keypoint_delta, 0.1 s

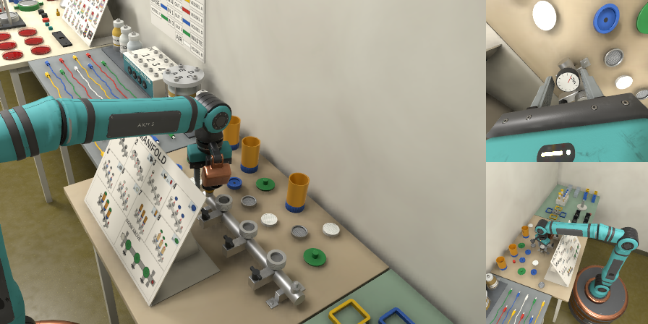R -50 807 959, 0 100 0, 96 1 27, 52. Base. Camera 901, 3 61 80, 100 -5 0

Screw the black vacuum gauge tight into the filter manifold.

R500499500524501463478501535
